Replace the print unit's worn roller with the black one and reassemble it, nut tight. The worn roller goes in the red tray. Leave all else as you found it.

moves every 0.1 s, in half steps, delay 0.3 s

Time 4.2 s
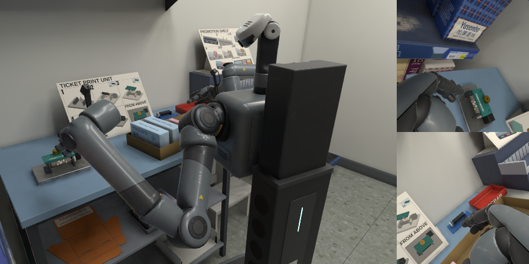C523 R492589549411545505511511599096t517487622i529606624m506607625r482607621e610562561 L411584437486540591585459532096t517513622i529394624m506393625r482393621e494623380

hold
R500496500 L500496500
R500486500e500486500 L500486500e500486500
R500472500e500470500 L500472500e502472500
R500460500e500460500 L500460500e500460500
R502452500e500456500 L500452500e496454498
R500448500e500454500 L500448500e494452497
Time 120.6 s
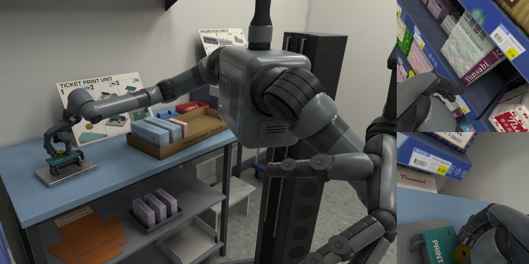C523 R372618472499600501400499501032t517523624i526572625m506571625r487540567e467575530 L525551305409540510492459591096t517513622i529394623m506393625r482393621e602589370

Rt500499500i499494500m500499500
Ri500499500m500499500
Rt501515496i499492498m500492497r500500498
Rt503532488i499485494m500485493r500500497 L500500500
R502504500t505541481i498478491m500479490
Rr500500497
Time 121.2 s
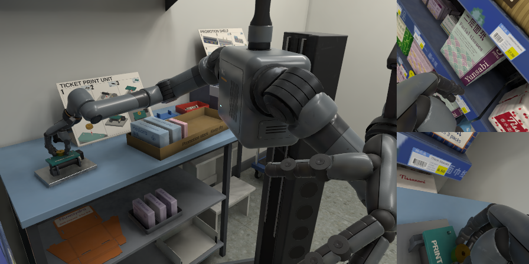C523 R372618472499600501400499501023t517526623i525566625m506566625r487540567e467575531 L525551305409540510492459591096t517513622i529394623m506393625r482393621e602589370

R500502500r500500497
hold
Rr500500497
hold
hold
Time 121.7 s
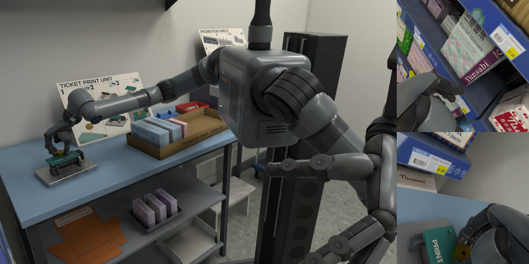C523 R372618472499600501400499501020t517529623i525565624m506565624r487540562e467575531 L525551305409540510492459591096t517513622i529394623m506393625r482393621e602589370

Rr500501497
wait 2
R500502500500518500500
R500502498500538500500r500501499
R500502500500546500500
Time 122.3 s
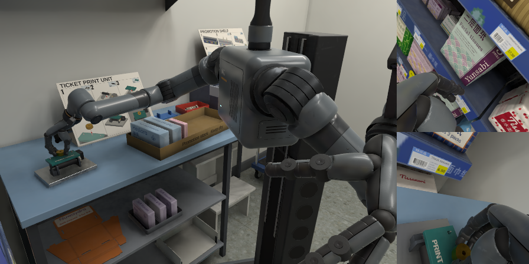C523 R372618472499600501400499501020t517529623i525565624m506565624r487541558e467575531 L525551305409540510492459591096t517513622i529394623m506393625r482393621e602589370

R500502502500544500500
R500502502500528500500t511539482m500478490r500501500
hold
hold
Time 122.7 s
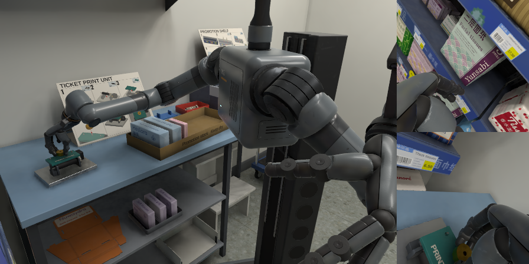C523 R372618472499600500403499523019t512529622i525564624m506566624r487542557e466577526 L525551304409540510492459591096t517513622i529394623m506393625r482393621e602589370

Rt514539482i498481493
R502500502500504500500
R502500502500514500500
R502502502500522500500
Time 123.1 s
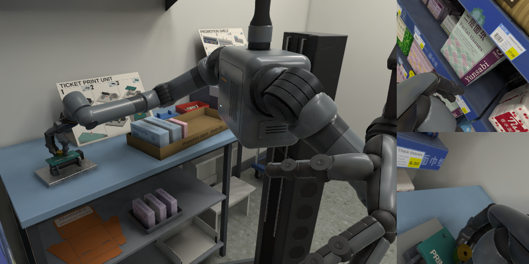C523 R372618472499600500406499534019t511529622i525564624m506567624r486543557e465578523 L525551304409540510492459591096t517513622i529394623m506393625r482393621e602589370

R502502502500516498500t513539481i498480492
R502500502500508498500
hold
hold
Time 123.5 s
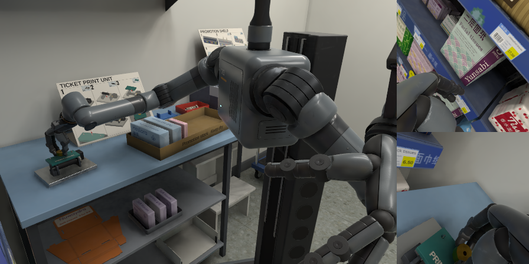C523 R372618472499600500409499542020t513529623i525564624m506567624r486543557e465578521 L525551304409540510492459591096t517513622i529394623m506393625r482393621e602589370

R502502502500514500500
R502500502500526500500t514539480
R502500502500530500500e488496478 L500500500
R502500502500528500500
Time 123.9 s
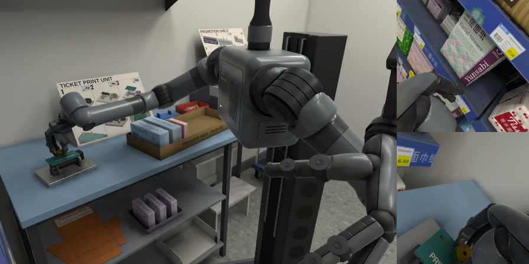C523 R372618472500600500410500544020t513529623i525564624m506567624r486543557e464578520 L525551304409540510492459591096t517513622i529394623m506393625r482393621e602589370

R502500502500518500500
R502500498
L502500500
hold
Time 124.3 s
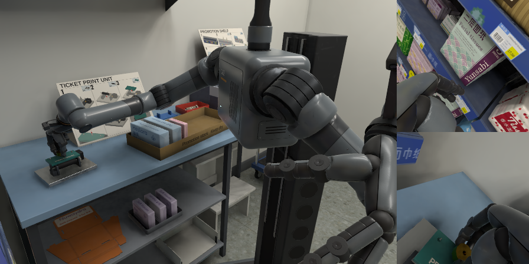C523 R372618472500600500420500560020t516529623i525565624m506566624r486543557e462578516 L525551304409540511492459591096t517513622i529394623m506393625r482393621e602589370

R500500498500504500500
R500500498500514500500
R500500498500524500500
R500500498500528500500
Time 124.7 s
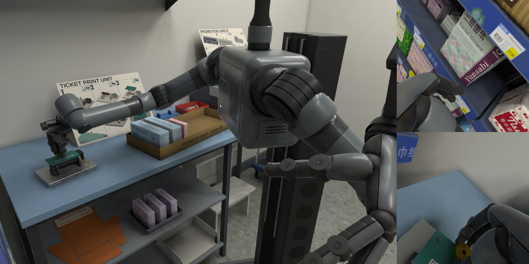C523 R372618472500600500421500561020t517529623i525565624m506566624r486543557e462578516 L525551305409540511492459591096t517513622i529394623m506393625r482393621e602589370

R500500498500528500500
R502500498500518500500
R502500498500508500500
hold
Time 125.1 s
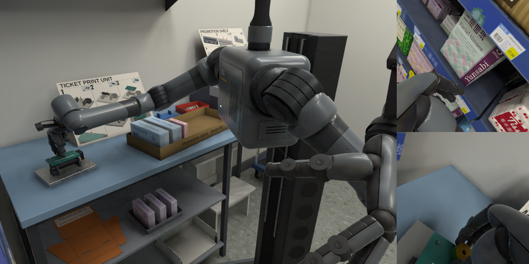C523 R372618472500600500430500572020t516529623i525565624m506566624r486543557e461577511 L525551305409540510492459591096t517513622i529394623m506393625r482393621e602589370

hold
R502500498500516500500t512539481i498478492m500478489
R502500498500530500500
R502498498500536500500
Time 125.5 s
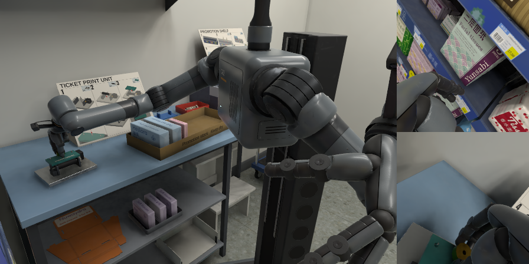C523 R372618472500600500435499576020t516530623i525565624m506566624r486543557e461577509 L525551305409540510492459591096t517513622i529394623m506393625r482393621e602589370

R502498498500534500500
R506500501500522500500t506536482m500476489 L500500500
Rt498528485m500476488
Rt492515492i499483493m500480491 L508498501
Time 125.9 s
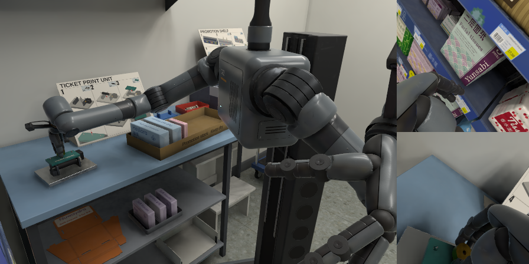C523 R371618472499600500449499586018t521531623i525564624m506567625r486543557e459576504 L525551304409540510492459591096t517513622i529394623m506393625r482393621e602589370

R513496492m500481492
R511496489t493516491 L508502497
Rt493517490i498481492m500480490
R509496489t493515492i499482493m500481491
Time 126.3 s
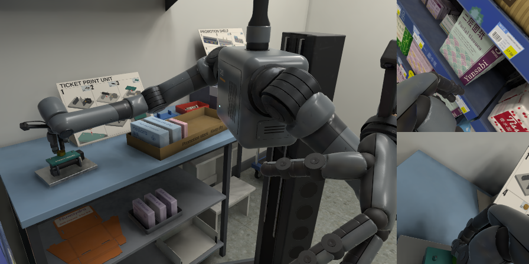C523 R371619473499600500457499590000t530552615i524557623m506560623r486543557e459575501 L524551305409540510492459591096t517513622i529394623m506393625r482393621e602589370

R507488491t492509496i499485495m500484493r500500499 L506500497
R507480491t490503499i499488496m500488495
R507468491t489498502i499492497m500491496
R507456491t489495503i499493498m500493497
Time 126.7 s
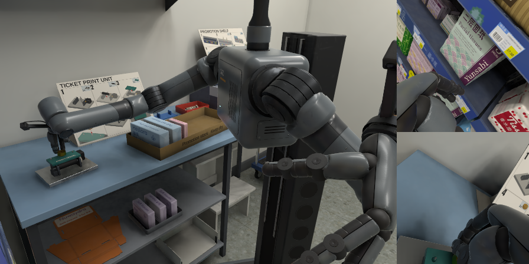C523 R371618473499600501457499591000t530553616i525558624m506559624r486543557e459575501 L524551305409540511492459591096t517513622i529394623m506393625r482393621e602589370

R507456491t490493503i500494498m500494497
R503472494t493494503 L504500498
Rt496496502i500494499m500500501
R496500503t497491504i500500501m500503503r500497511 L492500503
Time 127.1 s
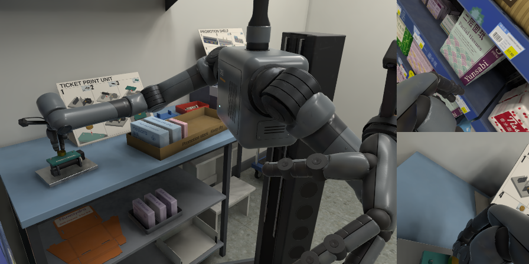C523 R371614473500600500457499590000t525550618i525559625m506557624r486543556e458574501 L524551305409540510492459591096t517513622i529394623m506393625r482393621e602589370

R500500504t498496503i500497501m500500503
Ri500496500m500498501
R502498500500498500500t499495501i500503500m500505500
R504500497500490498500t500489500i501511500m500511500
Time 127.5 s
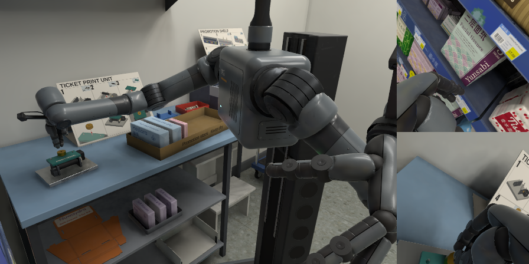C523 R371610472499600500457500590000t518542621i524556624m506554623r487542557e457573501 L525551305409540510492459591096t517513622i529394623m506393625r482393621e602589370

R507500495500482498500t500484500i502517500m500517500e503502523
R507500495498476498500t500484500i502517500m500516500
R507498495498472498500i501511500
R507500495500472500500
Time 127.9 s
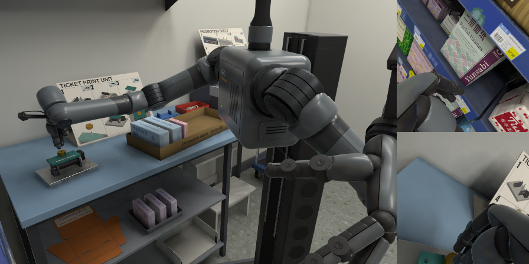C523 R372610472500600500454500589006t517535624i524557625m506558624r487540567e458574502 L525551304409540510492459591096t517513622i529394623m506393625r482393621e602589370

R505500495500474500500
R504502497500474500500 L502500500
R502502498498472500500
R502502498498472500500 L502498500
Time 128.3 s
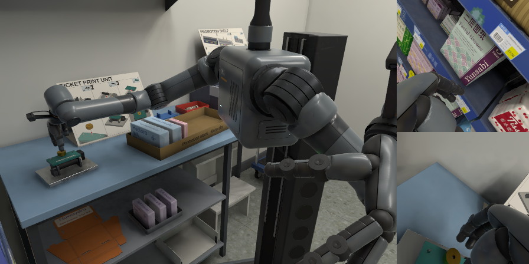C523 R373610471500600500437500578037t517520624i526574625m506574624r487540567e459575509 L525551305409540511492459591096t517513622i529394623m506393625r482393621e602589370

R500504500500474500500
R500506500500476500500
R500510500500478498500
R500514500498480500500
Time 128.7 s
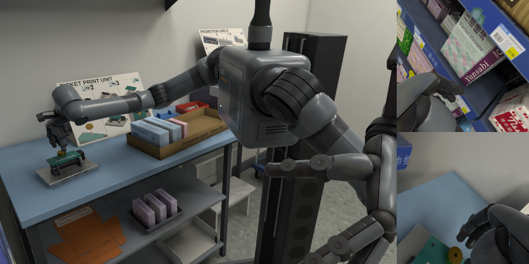C523 R374610470500600500423500563038t517519624i526574625m506574624r487540567e461576515 L525551305409540510492459591096t517513622i529394623m506393625r482393621e602589370

R500516500498484500500
R502520502
R500520500
R500520500e502500502
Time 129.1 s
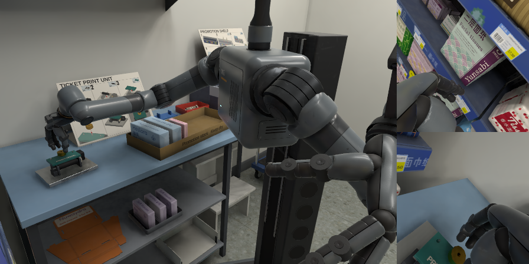C523 R374612470500600500413500549038t517519624i526574625m506574624r487540567e463577519 L525551304409540510492459591096t517513622i529394623m506393625r482393621e602589370

R500516500
R500508500
Rm500498500
R502500498 L500500500
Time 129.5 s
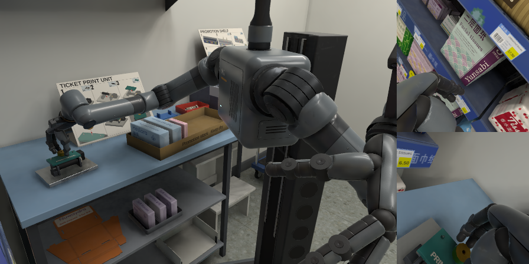C523 R374616470501600500411501546039t517519624i526574625m506576624r487540567e464578520 L525551305409540510492459591096t517513622i529394623m506393625r482393621e602589370

hold
R500500500m500497500
R497502506
R495504509502500502500
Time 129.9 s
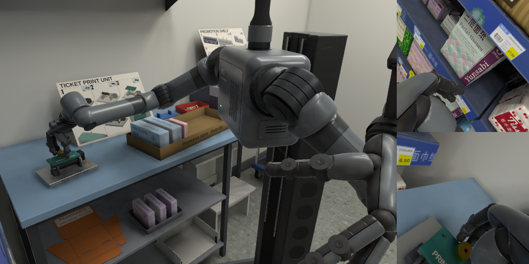C523 R374617471501600500411501546039t517519624i526574625m506575625r487540567e464578520 L525551305409540510492459591096t517513622i529394623m506393625r482393621e602589370

hold
Rm500501500
hold
R500502504t500501500 L498500500
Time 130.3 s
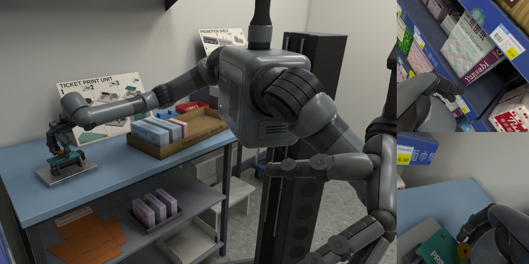C523 R373618471500600500411500546038t517519624i526574625m506573625r487540567e464578520 L525551305409540510492459591096t517513622i529394623m506393625r482393621e602589370

Rt500504500i500497500m500497500
Rt500506500i499495500m500495500
Ri499495500m500495500
Rt500506500i499494500m500495500
Rt500505500i500499500m500499500
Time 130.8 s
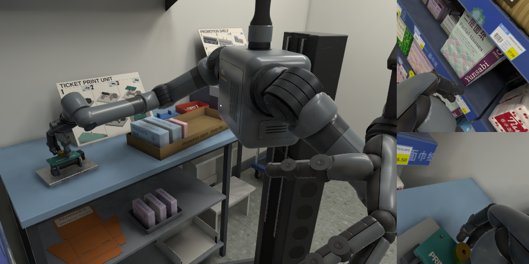C523 R373618472500600500411500546038t517519624i526574625m506573625r487540567e464578520 L525551304409540510492459591096t517513622i529394623m506393625r482393621e602589370

Rt500506500
Rt501506499
Rt501506500
Rt501506500
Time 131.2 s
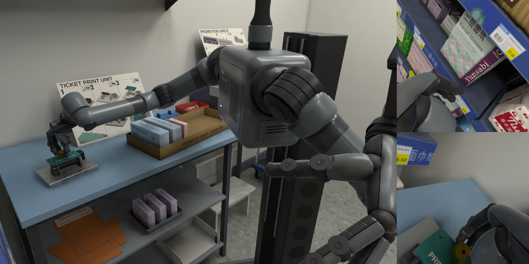C523 R373618472500600500411500546028t516524624i526569625m506569625r487540567e464578521 L525551304409540510492459591096t517513622i529394623m506393625r482393621e602589370

Rt501507499i500495499m500496499
R498504500t503522492i499487497m500488496r500500498
Rt505536483i498479493m500480492r500500497
Rt506540479i498478492m500479490
Rt507541479i498478492m500478490r500500497
Rr500500497
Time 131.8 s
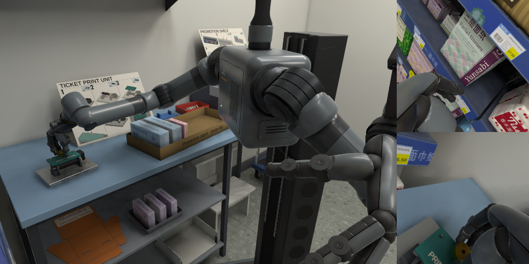C523 R373618472500600500411500546023t516529624i525569625m506568625r487540566e464578520 L525551304409540510492459591096t517513622i529394623m506393625r482393621e602589370

hold
Rr500500497
hold
hold
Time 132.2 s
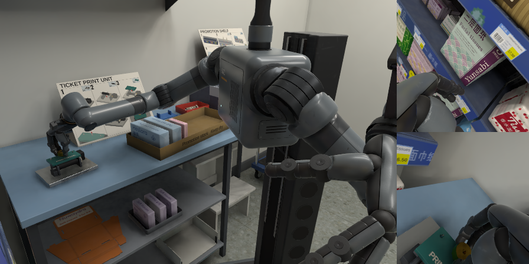C523 R373618472500600501411499546020t515531623i525567624m506567624r487540562e464578520 L525551304409540510492459591096t517513622i529394623m506393625r482393621e602589370

Rr500501498
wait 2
R500502502500512500500r500501498
R500502502500522500500
R500502500500524500500
R500500500500524500500
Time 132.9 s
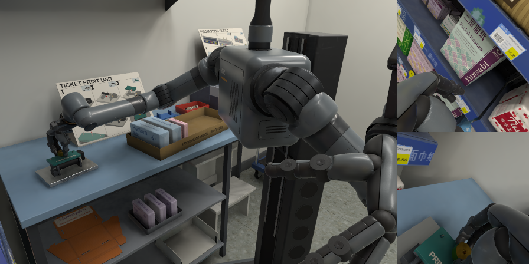C523 R373618472500600500412499547020t515531623i525567624m506567624r487541558e464578520 L525551304409540510492459591096t517513622i529394623m506393625r482393621e602589370

R500500500500526500500t511540479r500501500
R500500500500524500500
R500500500500516500500
Rt513540479i498478492
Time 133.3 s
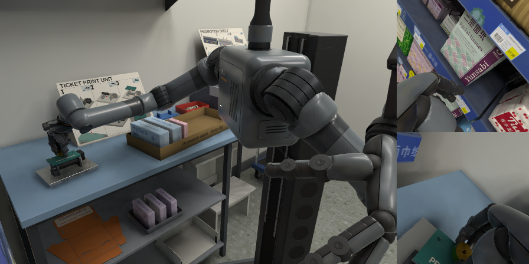C523 R373618472500600500421500562020t512531623i525567624m506567624r487542557e463578516 L525551304409540510492459591096t517513622i529394623m506393625r482393621e602589370

hold
hold
R500500502500508500500
R500500502500518500500
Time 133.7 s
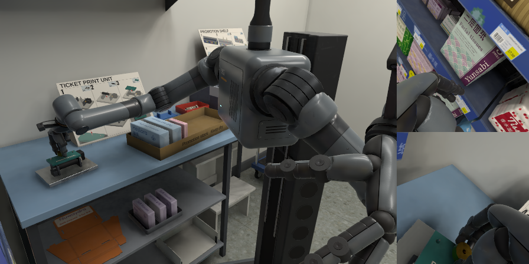C523 R373618472500600500428500569020t513531623i525567624m506567624r486543557e462578512 L525551304409540510492459591096t517513622i529394623m506393625r482393621e602589370

R500500500500522500500
R500500502500522500500
R502500502500520500500
R502500502500520500500
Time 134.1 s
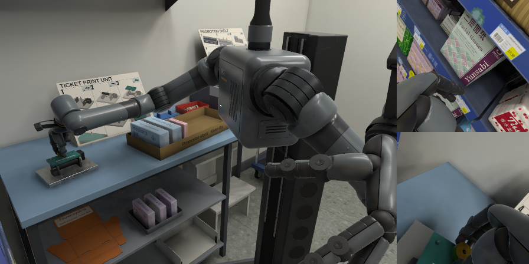C523 R373618472500600500433500574019t514531623i525567624m506567624r486543557e462578511 L525551304409540510492459591096t517513622i529394623m506393625r482393621e602589370

R502500500500514500500t514540479
hold
hold
Rt508522493i499489497m500489496
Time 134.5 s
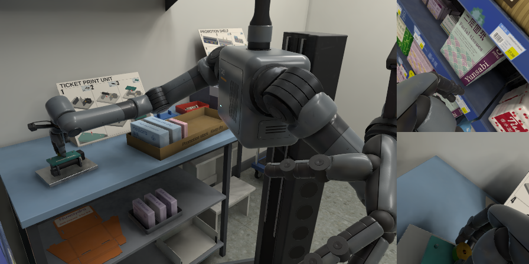C523 R373618472500600500444500583019t512531623i525566624m506567624r486543557e461578506 L525551304409540510492459591096t517513622i529394623m506393625r482393621e602589370

Rt499500500i500499500m500499500
Rt499499500i500501500m500501500
R502500502t500499500i500502500m500501500
Rt500499500i500502500m500502500
R502500498t500498500i500502500m500502500
R500500498t502489500i501508500m500508500r500499504
